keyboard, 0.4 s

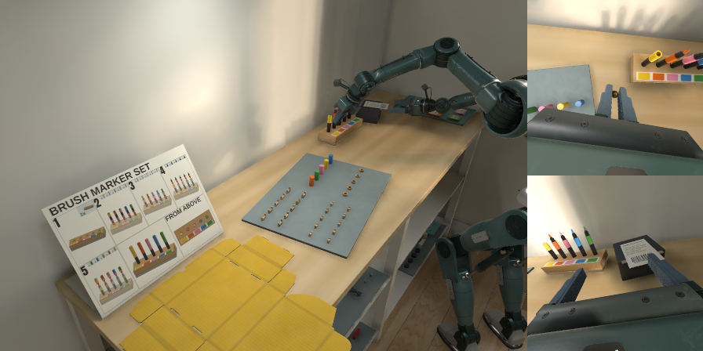R 613 687 1720, -87 18 45, 46 0 89, 110. L 296 635 1446, -33 87 37, 76 0 66, 12. Base. Camera 795, 0 53 85, 100 0 0

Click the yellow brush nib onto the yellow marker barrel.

L> a4 r9 w93 e7 j1 x12
